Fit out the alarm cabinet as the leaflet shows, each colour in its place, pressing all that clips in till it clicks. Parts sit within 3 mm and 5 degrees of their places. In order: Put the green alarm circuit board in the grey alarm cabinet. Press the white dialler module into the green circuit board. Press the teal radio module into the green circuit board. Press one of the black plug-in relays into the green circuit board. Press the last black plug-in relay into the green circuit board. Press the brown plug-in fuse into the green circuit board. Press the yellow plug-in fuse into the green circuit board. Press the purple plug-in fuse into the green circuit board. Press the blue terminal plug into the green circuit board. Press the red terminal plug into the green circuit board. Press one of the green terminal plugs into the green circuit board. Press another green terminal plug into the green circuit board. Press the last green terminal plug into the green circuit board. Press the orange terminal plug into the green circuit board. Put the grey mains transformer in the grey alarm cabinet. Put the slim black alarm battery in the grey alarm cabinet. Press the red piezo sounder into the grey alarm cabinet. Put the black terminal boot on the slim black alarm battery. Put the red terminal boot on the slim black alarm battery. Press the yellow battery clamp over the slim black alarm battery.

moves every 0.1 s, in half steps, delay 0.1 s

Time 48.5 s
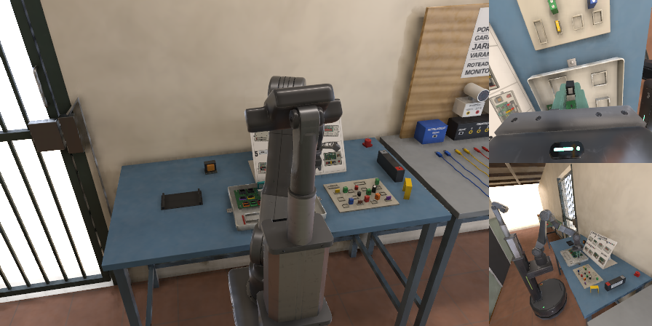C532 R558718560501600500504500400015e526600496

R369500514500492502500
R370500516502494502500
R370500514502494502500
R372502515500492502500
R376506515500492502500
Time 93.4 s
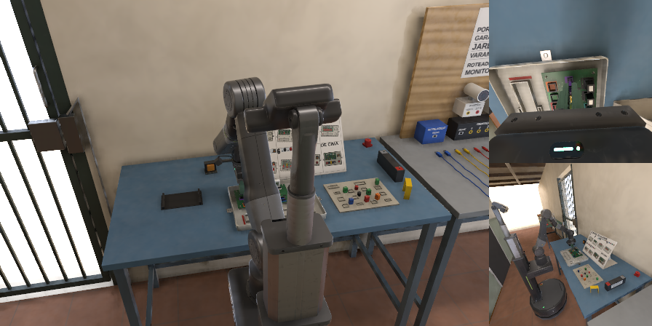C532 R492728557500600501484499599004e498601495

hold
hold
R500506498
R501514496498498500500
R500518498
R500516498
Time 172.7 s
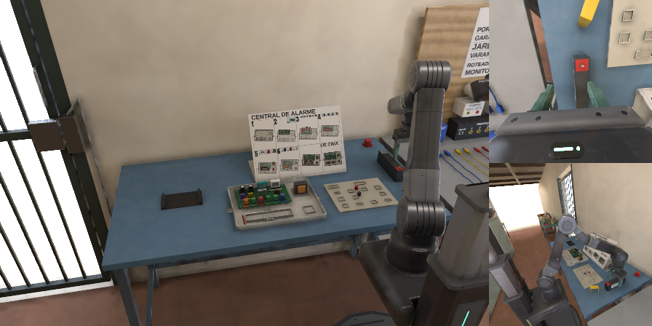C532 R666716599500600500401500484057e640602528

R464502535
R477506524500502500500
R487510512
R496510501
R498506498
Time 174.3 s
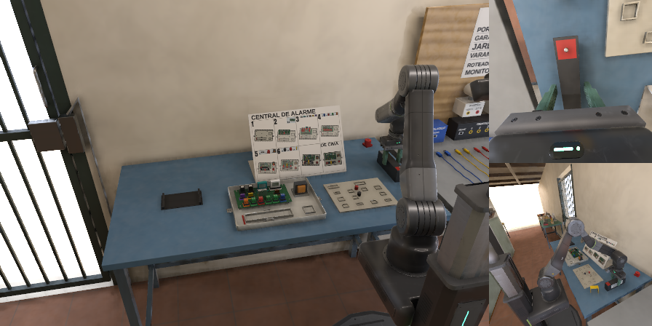C532 R658730606500600500401500485053e637609539

R498520498
R498508498
hold
hold
R500500498500500500460
R500500498500500500460
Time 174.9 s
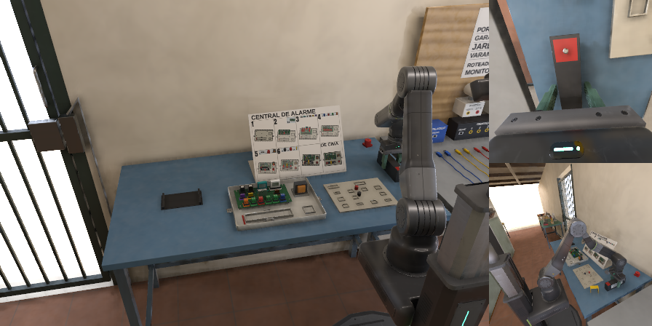C532 R658734606500600500401500485053e638611542

R498498500500500500460
R498498500500500500460
R500498498500500500490
R500498498500500500490
R500494498500500500490
R500490498
R496476497
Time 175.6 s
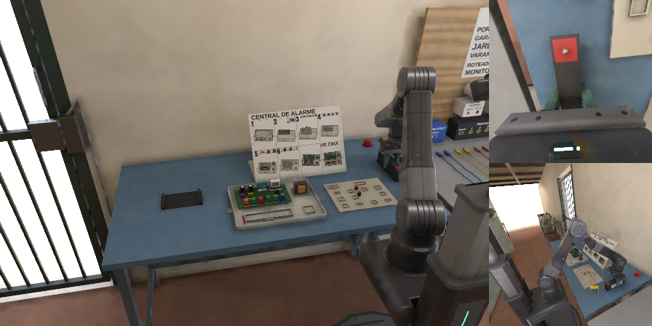C532 R659734606500600500401500485035e638611542

R493454496500502500500
R478438487500508500500
R454428474502514500500
R430440463502520498500
R418460454500524500500
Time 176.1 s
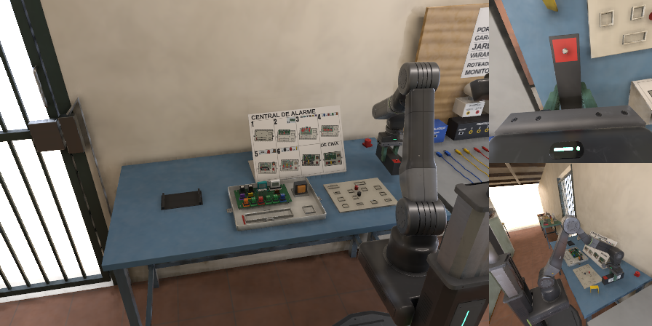C532 R651721602500600500400500494035e635605534

R410478452500528500500
R408486450500528500500
R406492450500528502500
R408494450500528502500
R408494450500528500500
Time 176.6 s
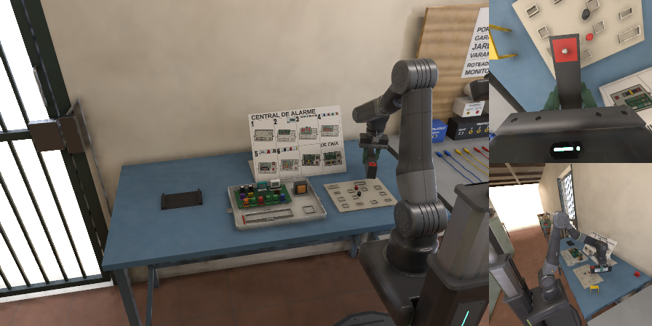C532 R626718589500600500402500521035e625598520

R408494450500530500500
R408494450500530502500
R408494450500528502500
R408494450500528500500
R409494448500528500500
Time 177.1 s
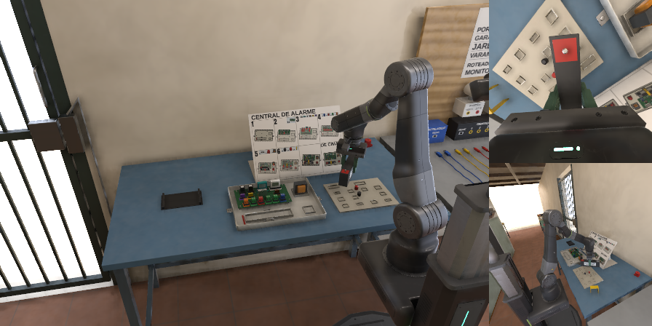C532 R600718575500600500412500548035e616596510

R408494450500528502500
R408494450500528502500
R408494450500528502500
R408494450500528502500
R408494450500528500500
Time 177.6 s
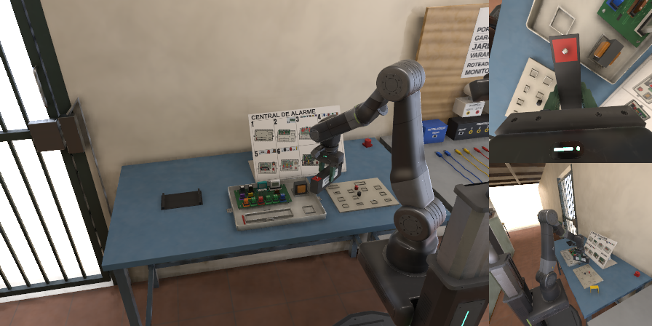C532 R575718561500600500429500570035e608595503

R408494450500528500500
R408494450500530502500
R408494452500530502500
R408494452500528502500
R408496452500528502500
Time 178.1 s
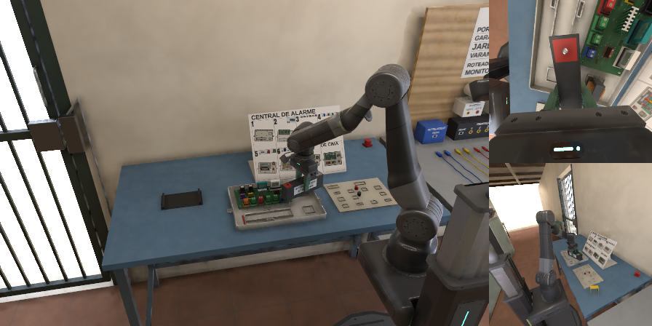C532 R549718548500600500452500588035e598597499

R410496450500528500500
R412498451500528500500
R417504456500526502500
R425512460500522502500
R443518470500518502500
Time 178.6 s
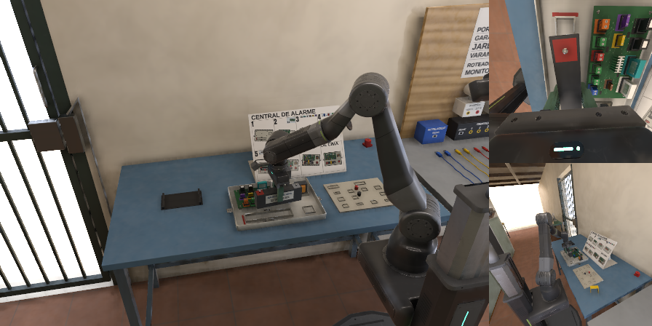C532 R524720535500600500476500597035e585602495

R465526482500512500500
R485524493
R496514497
hold
hold
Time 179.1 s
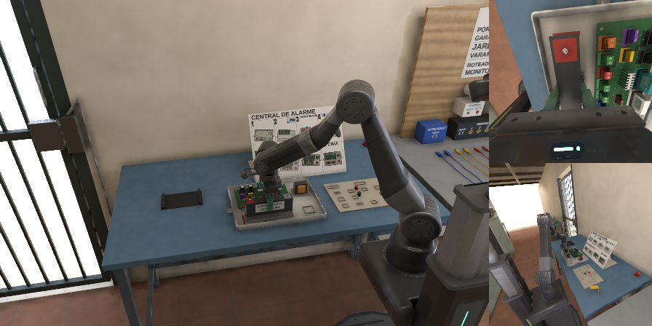C532 R517727531500600500483500599035e577606495

R502494500
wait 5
R504492499
hold
hold
hold
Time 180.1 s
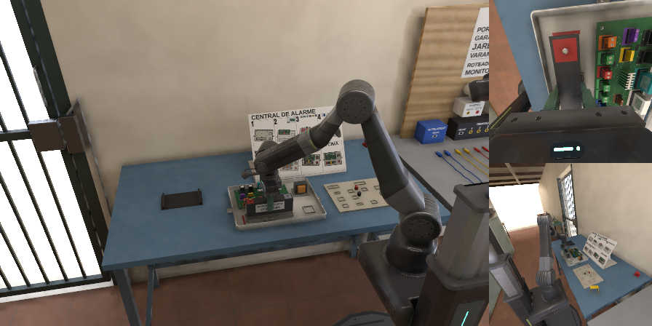C532 R518727531500600500483500599035e577606495

R502498498
R502502498
R500502498
R500500500
hold
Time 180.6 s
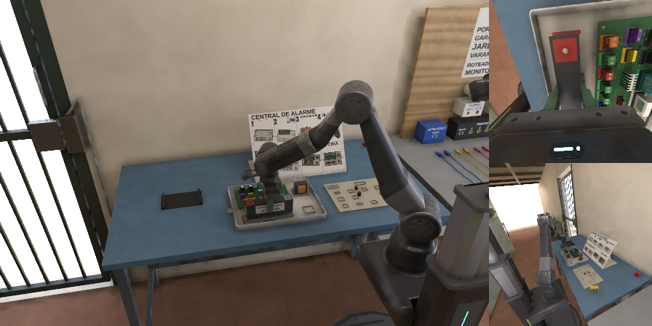C532 R517728531500600500483500599035e576607495

hold
R502494498
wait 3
R502498498
R502506498502502500500
R502510498
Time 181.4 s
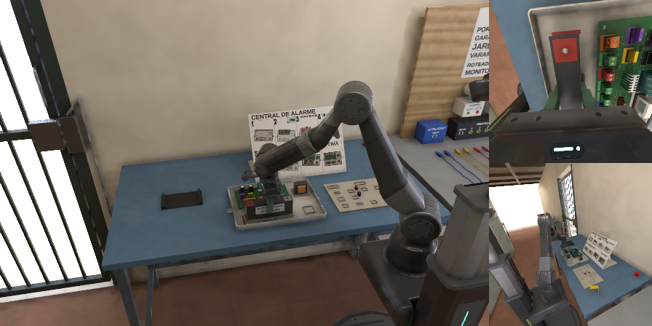C532 R517730531500600500484500599035e575607495

R502508498500500500500
R502508498
R502506500
hold
R502498498
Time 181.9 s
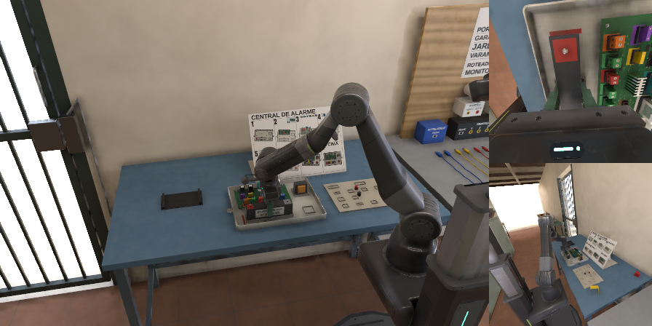C532 R517733531500600500484500599035e573609496

hold
hold
R502504498500500500515
hold
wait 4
R502494500
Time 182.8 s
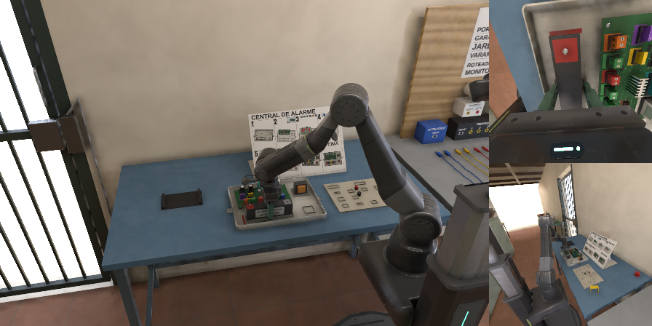C532 R517734531500600500484500599050e573609496

R502486500
R502470500
R502448500
R504440501
R509448504500498500500
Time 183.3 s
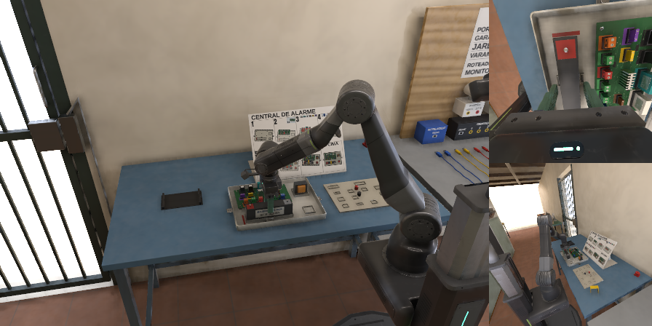C532 R517725531500600500484500599050e577606495

R527462516500492500500
R552474535502486500500
R577486553502480500500
R595492565502474498500
R604494571502472498500
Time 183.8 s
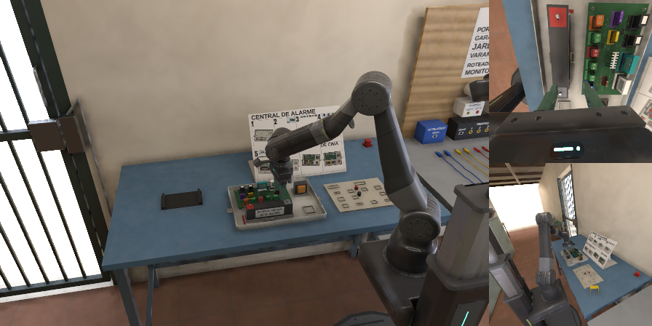C532 R531718540499600501471499596050e587601496

R606496571504472501500
R606498571504472499500
R606500571504470499500
R606500571502470498500
R606498571502472498500
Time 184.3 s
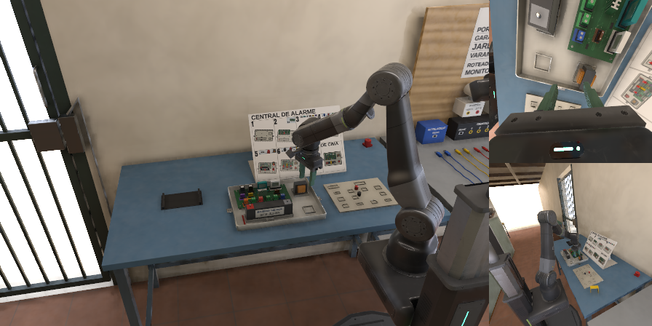C532 R560717560499600503446496584050e600597502

R605498573504472499500
R606500571505470497500
R606500571505470497500
R605500573505472497500
R607498574505472497500
